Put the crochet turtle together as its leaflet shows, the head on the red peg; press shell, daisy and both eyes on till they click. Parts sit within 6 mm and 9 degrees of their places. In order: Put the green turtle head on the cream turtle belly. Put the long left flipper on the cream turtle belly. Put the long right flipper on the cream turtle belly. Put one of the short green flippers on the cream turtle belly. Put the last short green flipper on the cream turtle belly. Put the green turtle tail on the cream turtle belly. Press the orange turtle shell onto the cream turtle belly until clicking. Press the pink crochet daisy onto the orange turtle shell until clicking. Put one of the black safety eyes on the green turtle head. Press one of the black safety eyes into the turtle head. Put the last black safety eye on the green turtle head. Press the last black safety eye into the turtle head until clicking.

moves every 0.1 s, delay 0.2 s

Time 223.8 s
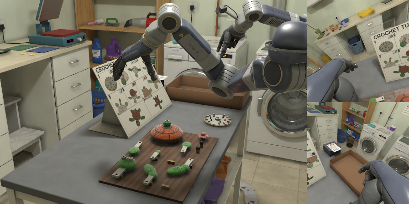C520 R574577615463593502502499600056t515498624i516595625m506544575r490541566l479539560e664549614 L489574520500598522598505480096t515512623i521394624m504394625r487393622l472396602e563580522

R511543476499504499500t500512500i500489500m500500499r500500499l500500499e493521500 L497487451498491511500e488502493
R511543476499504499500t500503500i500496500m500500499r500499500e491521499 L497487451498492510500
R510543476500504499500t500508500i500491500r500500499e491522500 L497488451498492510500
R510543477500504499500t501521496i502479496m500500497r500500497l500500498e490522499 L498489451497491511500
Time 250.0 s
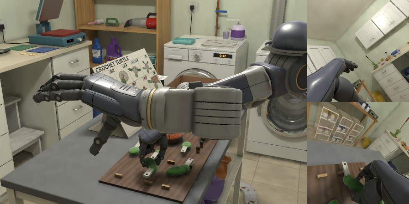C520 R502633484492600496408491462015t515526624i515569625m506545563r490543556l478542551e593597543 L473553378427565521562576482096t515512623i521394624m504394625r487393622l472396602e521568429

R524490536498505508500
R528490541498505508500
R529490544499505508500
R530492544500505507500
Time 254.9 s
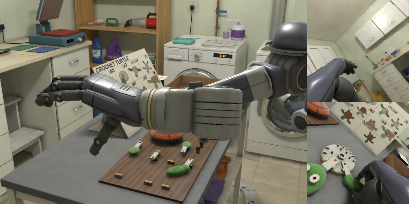C520 R579642612490600500402490520015t515526624i515569625m506545563r490543556l478542551e650627554 L473553378427565521562576482091t515512623i519394624m504417622r488407623l472401605e521568428

Ll505526456
Lm500503492r501501488l501503474
Lm500501495r500500498l500500492
Lm500500496r500500498l500500498
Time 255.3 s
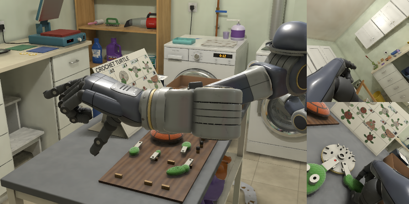C520 R579642612490600500402490520015t515526624i515569625m506545563r490543556l478542551e650627554 L473553378427565521562576482072t515512623i515395624m506456579r490460570l479462567e521568428

Lr500500498l500500498
Lr500500498
Lr500500498l500500498
Ll500500498
hold
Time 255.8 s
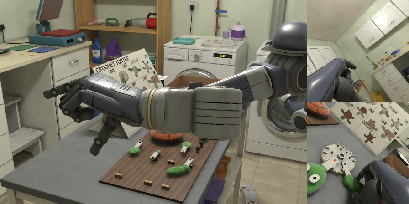C520 R579642612490600500402490520015t515526624i515569625m506545563r490543556l478542551e650627554 L473553378427565521562576482072t515512623i515395624m506457574r490460567l479461561e521568428

Rt501516496i502484495 L502499501t500498501i500506502
Rt501507499i501493499 L504502506497500496500t500490502i500516502
Rt500499500i500501500 L506506514493501491500t500488501i500516501
Rt500498500i500502500 L509508520490502488500t500487501i500511500
Rt500497500i500503500 L510509522489503487500i500510499
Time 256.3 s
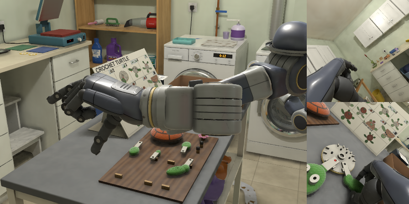C520 R579642612490600500402490520016t515526624i515569625m506545563r490543556l478542551e650627554 L473554380430568519565573480061t515507624i515406626m506457574r490460566l478461560e520568429

Rt500496500i500504500 L508506515492502491500i500511500
Rt500494500i500505500m500499504r500498503l500499503e506499505 L504502506t500497498i500505500
Ri500503500m500498507r500497504 Lt500493499i500504500
Rm500498507r500498506l501498506e508498507 Lt500490500
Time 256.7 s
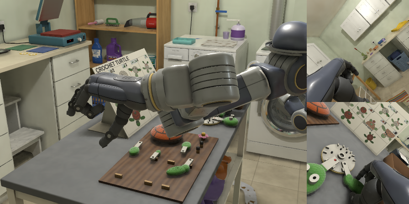C520 R579642612490600500402490520022t515522624i515573625m506545563r490543556l478542551e650627554 L477558387441580511574559469043t515496625i515420625m506457574r490460566l478461560e520572432

Rm500500506l500499503 L502499500500501500500t500498500i500504500
R503493501m500501504r500500502l500500503e506498507 L505503508496501496500t499500500i500501500e508518494
R504483499499502500500m500501503r500500502l500500502e504498509 L509508519491502491500t500497500e522542483
R513481499500507502500r500500502 L512514528489504488500i500499500e533551476
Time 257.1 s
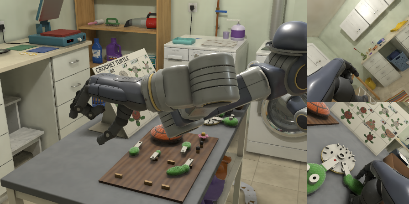C520 R579641612490600500402490520026t515518624i515575625m506543572r490540562l478540556e653626556 L477558387442581511575558468034t515489625i515423625m506457574r490460566l478461560e520572432

R524486499501513503500r500500502 L515518533489506488500t500495500e537544475
R531492499502517504500r500500502l500500501 L517521537490507490500t501489499i501512499m500500499r500500499l501500499e536537480
R533495499502518504500 L519524540491508491500t500499500i500499500m501500500r500499500e534532486
R533497498502518503500 L520526542492509494500t500501500i500497500m500500501e532529493
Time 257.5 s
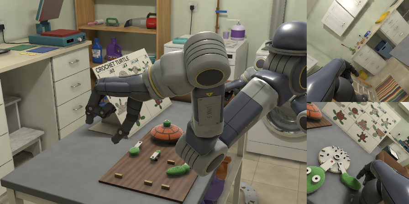C520 R586635612487599502406487533027t515518624i515575625m506544574r490540564l478540558e655627553 L483565399458591499581538455030t515485625i515423625m506457574r490460566l478461560e532590423

R532498499503518503500l501499501 L521525542494510496500m500500501r500500501e531527497
R532499499503519503500 L521525541496510497500e531525499
R532499498503519503500 L521526540497510498500e532523499
R532500498503518503500 L521526540498510498500e533521500
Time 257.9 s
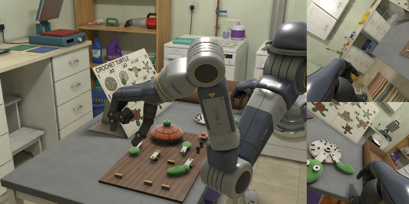C520 R600633612483598510420480557027t515518624i515575625m506544574r490540566l479539559e655628535 L491577417465594493577524441029t515484624i515422625m506457575r490460566l479461559e547603420

R532500498503518502500 L521526540499510497500e528520507
R532501498503518502500 L520527540500510497500e521520517
R531502498504518502500 L520528539501511497500
R531502498504519502500 L520527538502511497500
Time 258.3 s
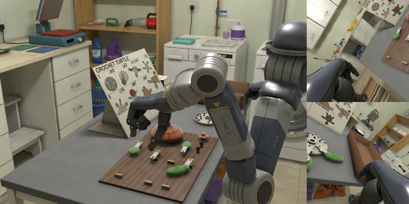C520 R613633611484597520440474575027t515518624i515575625m506544574r490540566l479539560e653625517 L499589434468595495568519430029t515484624i515422625m506457575r490460566l479461559e560612421

R531502498504519502500 L520527538503511497500
R529503499504516501500e485483473 L519528538504511497500
R524503499503513501500e484485480 L519528537504510496500
R515502499502509500500 L519528537504510494500
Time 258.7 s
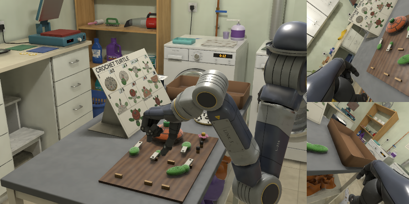C520 R627634611487595529463468587027t515518624i515575625m506544574r490540566l479539560e648618502 L508601452472596503557519420029t515484624i515422625m506457575r490460566l479461559e569621433

L518528537504511491500
L515526533504510488500
L513523529504509485500
L511520525503508484500
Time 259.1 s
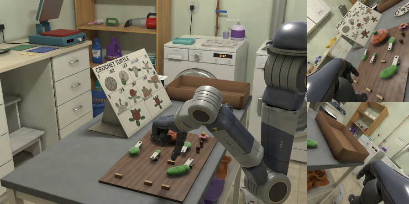C520 R632635610490594533473466590027t515518624i515575625m506544574r490540566l479539560e644614496 L515614468484598512546518413029t515484624i515422625m506457575r490460566l479461559e579626445

L510518522503507484500
L509517521502507484500
L508518521502507484500
L506518515502505488500
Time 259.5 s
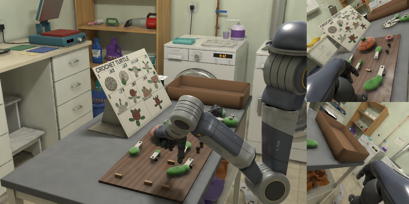C520 R632635610491594533472466590027t515518624i515575625m506544574r490540566l479539560e644614496 L521623479510598517539512409029t515484624i515422625m506457575r490460566l479461559e580627447

L505518509502502493500
L503512504501501497500
hold
hold
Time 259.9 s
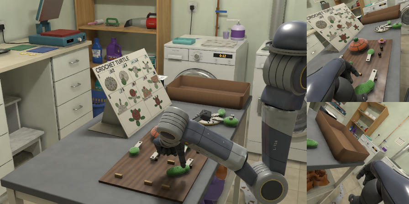C520 R632635611491594533472466590027t515518624i515575625m506544574r490540566l479539560e644614496 L523631485526595519535509407029t515484624i515422625m506457575r490460566l479461559e579627447

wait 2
L500509499
L499518499t500496500i500504500
L500520499t500495500i500503500m500500499r500500499
L501516499t501488499i501509499m500500497r500500498l500499499
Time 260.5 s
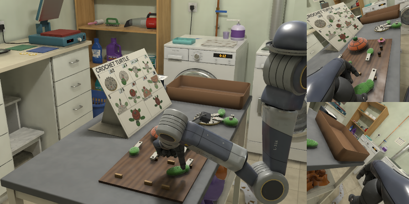C520 R632635610491594533472466590027t515518624i515575625m506544574r490540566l479539560e644614496 L523633485526595518534509406029t515484624i515422625m506457575r490460566l479461559e580627448

L501509500t500497500i500502500m500500499r500500499l500500501
Lt500502500m500500501r500500501l500500501
Lt499505500i499497500r500500501
Lt499497500i499503500
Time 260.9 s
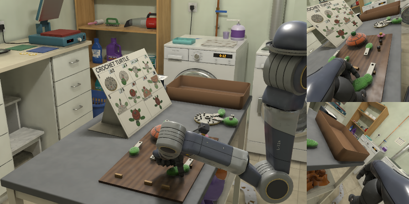C520 R632635611491594533472466590027t515518624i515575625m506544574r490540566l479539560e644614496 L523640485527595519535509407018t516476624i516429625m506457573r490460565l479461559e583628450

hold
Lt500495500
Lt500496500i500505500
Lt501496499i501504499
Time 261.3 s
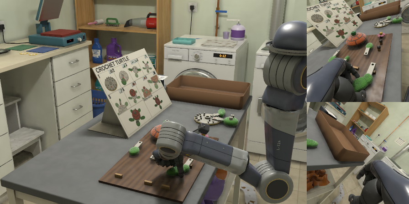C520 R632635611491594533472466590027t515518624i515575625m506544574r490540566l479539560e644614496 L523640485526595519535509407018t515476624i515429625m506457574r490460566l479461560e583628450

Lt501490498i502511498m500500497r500500498l500500498
Lt502483495i503516495r500500497l501500497
Li502517495m500500497r500500497
L501498499t502482495i502517495m500500497r500500497l501499497
L501492499m500500497r500500497
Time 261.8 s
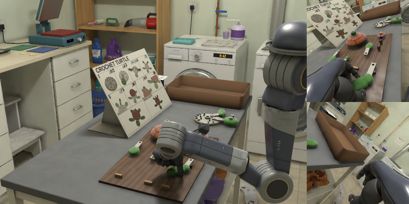C520 R632635611491594533472466590027t515518624i515575625m506544574r490540566l479539560e644614496 L523640485526595519535509407015t515474624i516431625m506457572r490460564l479461558e583628450

L501486500t502481495i502517495m500500497r500500497l500500498
L501485500i502518495m500500497r500500497l500500498
L501487500m500500497l500500498
L501492500t502480494m500500497r500499497l500499498
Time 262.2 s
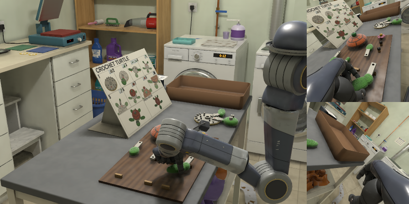C520 R632635611491594533472466590027t515518624i515575625m506544574r490540566l479539560e644614496 L523637485526595518535509407015t515474624i516432625m506457568r490460561l479460555e582627449

Lm500500497l500499498
hold
Li502519495m500499498r499499499l500499499
hold
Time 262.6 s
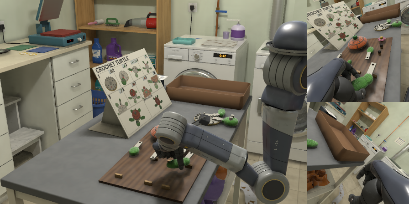C520 R632635610491594533472466590027t515518624i515575625m506544574r490540566l479539560e644614496 L523633485526595518535509407014t515473624i516431625m507456565r490459558l479459552e580627448

hold
L501499499m500499500r500498499e499501505
Le498501509
L501499500
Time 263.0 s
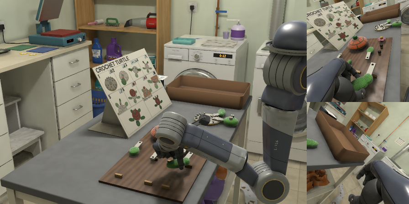C520 R632635611491594533472466590027t515518624i515575625m506544574r490540566l479539560e644614496 L523633485526595519535509407015t515473624i515431625m506456563r490459557l478458551e580627448

Le499500509
hold
Le499500509
L502499501499500501500
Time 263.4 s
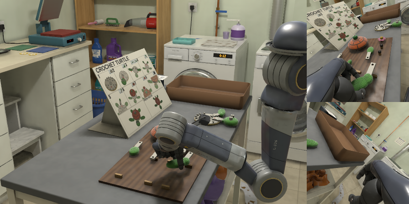C520 R632635611491594533472466590027t515518624i515575625m506544574r490540566l479539560e644614496 L523633485526595519535509407015t515473624i515431625m506455563r490457556l478458551e580627452

L506496508500498506500
L510493515500495512500
L514491521501494516500
L516491526501493517500
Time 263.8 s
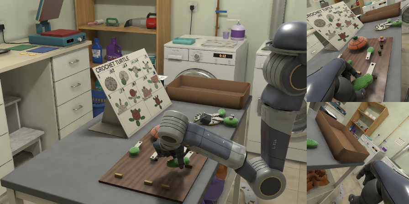C520 R632635611491594533472466590027t515518624i515575625m506544574r490540566l479539560e644614496 L523633486523596519535510407015t515473624i515431625m506455563r490457556l478458551e582628455

L518491531502492516500
L519491536503491514500e553491495
L521492541504490511500e548488488
L523494544504490507500e539488485
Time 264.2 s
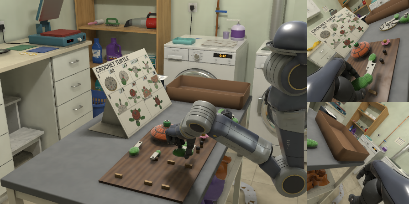C520 R632635611491594533472466590027t515518624i515575625m506544574r490540566l479539560e644614496 L529629498498598521541520411015t515473624i515431625m506455563r490457556l478458551e600627457

L523496546505490503500
L522498547506491499500
L522499547505491497500
L521500548504491495500t501481494
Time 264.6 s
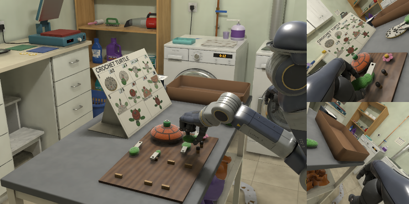C520 R632635611491594533472466590027t515518624i515575625m506544574r490540566l479539560e644614496 L537627517484596524551529419015t515473624i515431625m506455563r490457556l478458551e616623451

L521500548504492493500
L521502547504492492500
L520504546503491490500
L520506546502491489500e413503521
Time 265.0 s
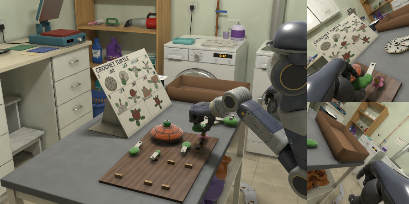C520 R632635611491594533472466590027t515518624i515575625m506544574r490540566l479539560e644614496 L547627538487595528563530429015t515473624i515431625m506455563r490457556l478458551e607625450

L518510544501492487500
L518513542500493485500
L514514533500495486500
L511513524500496489500
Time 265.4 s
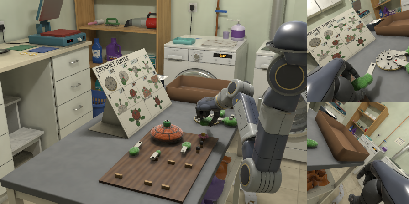C520 R632635611491594533472466590027t515518624i515575625m506544574r490540566l479539560e644614496 L555630558499595530576520438015t515473624i515431625m506455563r490457556l478458551e574627458

L506513513500498493500
R501499499 L503512505
L501508500
hold
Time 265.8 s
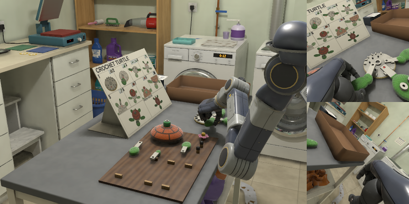C520 R632635611491594533472466590027t515518624i515575625m506544574r490540566l479539560e644614496 L560636569512595529582507443015t515473624i515431625m506455563r490457556l478458551e565623468

hold
hold
L500501499501500500500
L499503498502500501500
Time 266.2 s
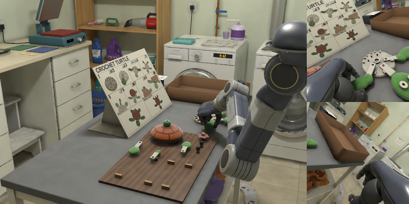C520 R632635611491594533472466590027t515518624i515575625m506544574r490540566l479539560e644614496 L560638570513595529581507442015t515473624i515431625m506455563r490457556l478458551e566624467

L499504498
L500504499501500500500
L503503500
L504502500
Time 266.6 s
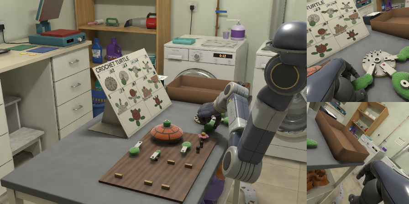C520 R632635611491594533472466590027t515518624i515575625m506544574r490540566l479539560e644614496 L560640569512594531581509443015t515473624i515431625m506455563r490457556l478458551e567624466

L503502500
L500502499
L499502499
L500502499
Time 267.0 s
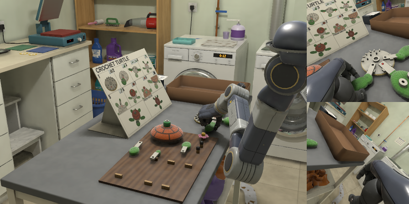C520 R632635611491594533472466590027t515518624i515575625m506544574r490540566l479539560e644614496 L561641570512594531581508443015t515473624i515431625m506455563r490457556l478458551e568625465

hold
hold
hold
Lt501491498i502510498
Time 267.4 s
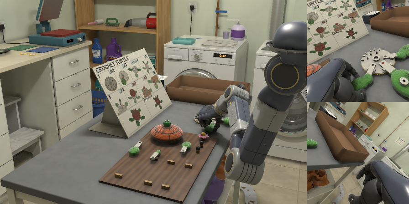C520 R632635611491594533472466590027t515518624i515575625m506544574r490540566l479539560e644614496 L560642570512594531581508443015t515473624i515431625m506455563r490457556l478458551e569625465

Lt500501500i500501500
Lt500501500i500499500
Lt500502500i500497500
Lt500503500i500496500
Lt500506500i500494500m500501503r500501502l500501502
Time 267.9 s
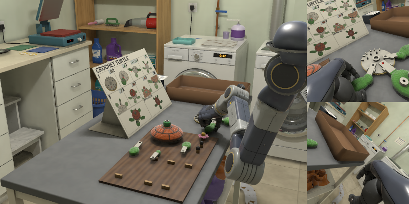C520 R632635611491594533472466590027t515518624i515575625m506544574r490540566l479539560e644614496 L560642570512594531581508443018t514475624i515429625m506455563r490457556l478458551e569625465

Lt500506500i500497500m500501506r500500504l500502504
Lr500501503l500501503
Lt501502500m500500506r500502506l501502503
Lm500500505r500502505l501502503
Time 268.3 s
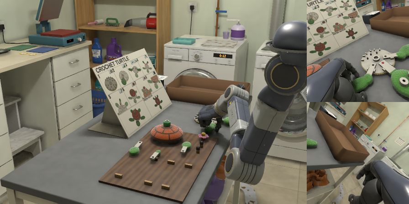C520 R632635611491594533472466590027t515518624i515575625m506544574r490540566l479539560e644614496 L560642570512594531581508443026t514481624i515424625m506456567r490458559l478460554e569625465

Lm500501505r500501505
Lr500500502
L500494499500501501500r500500502l500500501
L500483499500502501500
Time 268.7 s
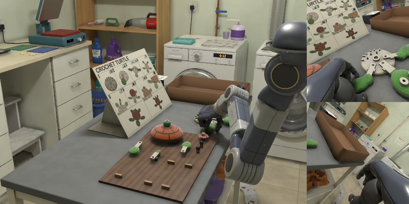C520 R632635611491594533472466590027t515518624i515575625m506544574r490540566l479539560e644614496 L560642570512594531581508443026t515482624i515424625m506457573r490460565l479462557e569625465

L498474495500507504500t500502500i500498500l500499501
L494470489499516509500
L491472485498523513500l501499501e491498489
L490476483498527515500e490498485
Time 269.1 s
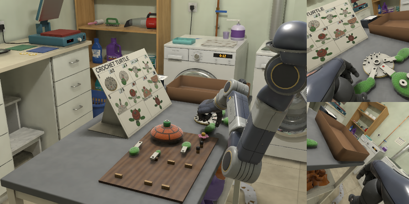C520 R632635611491594533472466590027t515518624i515575625m506544574r490540566l479539560e644614496 L560634568510595530576512436028t515483624i515424625m506457574r490460566l478462559e567624466

L489482481498530514500
L489489480498531513500
L489494481499531513500
L489497481499531513500
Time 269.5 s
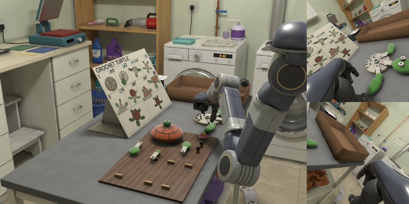C520 R632635611490594533472466590027t515518624i515575625m506544574r490540566l479539560e644614496 L555625560502597525540522411029t515484624i515423625m506457574r490460566l479461559e563624460

L488498480498531512500
L489500480498532511500
L488500480498532511500
L488500480498532510500e470483488
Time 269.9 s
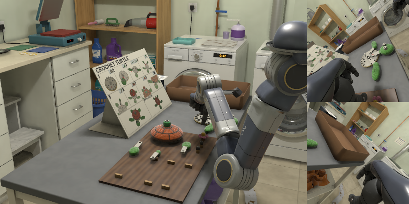C520 R632635611490594533472466590027t515518624i515575625m506544574r490540566l479539560e644614496 L549624552495597524491523403029t515484624i515423625m506457574r490460566l479461559e560622452

L488500480497532510500
L489500480497532509500
L489500480498532508500
L488501480498532508500
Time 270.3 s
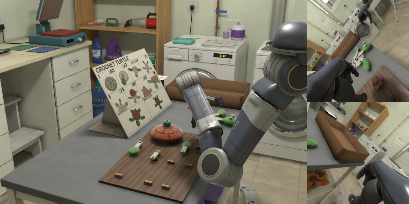C520 R632635611491594533472466590027t515518624i515575625m506544574r490540566l479539560e644614496 L544624543491597524444515418029t515484624i515423625m506457574r490460566l479461559e548616447

L488502480499532507500
L488504480500533505500
L487505481501533502500
L487507481503531499500
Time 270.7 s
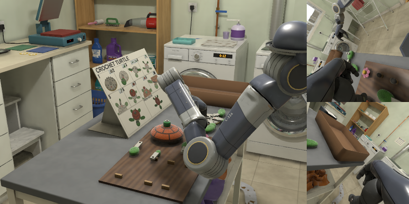C520 R632635611491594533472466590027t515518624i515575625m506544574r490540566l479539560e644614496 L538625535492596527412506453029t515484624i515423625m506457574r490460566l479461559e539608446

L489510485503525497500e489488504
L494514491502516498500
L498512495500508499500
L500506498500503500500
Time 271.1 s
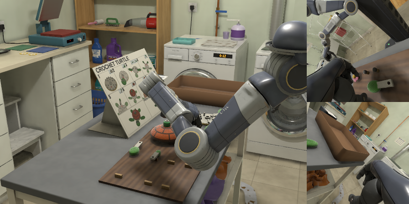C520 R632635611491594533472466590027t515518624i515575625m506544574r490540566l479539560e644614496 L533629528506595531401509493029t515484624i515423625m506457574r490460566l479461559e533602447

hold
L501500500
hold
L501503499
L500509499
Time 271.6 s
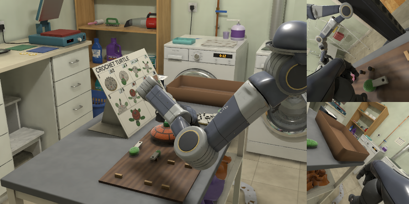C520 R632635611491594533472466590027t515518624i515575625m506544574r490540566l479539560e644614496 L533631527508595531400509498029t515484624i515423625m506457574r490460566l479461559e532602448

L500514499
L500514499
L500513499t500497500i500503500
L501511500500501501500t501491499i501509499m500500498r500500498l500500499
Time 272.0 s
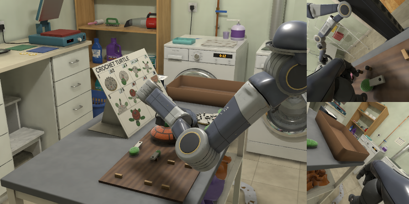C520 R632635611491594533472466590027t515518624i515575625m506544574r490540566l479539560e644614496 L533635527508595531400509498029t515484624i515423625m506457574r490460566l479461559e534603448

L501508500t500497500i500503500m500499500r500500499l500500501
Lt500490499i501509499m500500498r500500498l500500499
Lt499502501i499498501m500500501r500500501l500500501
Lt500499501i500503500
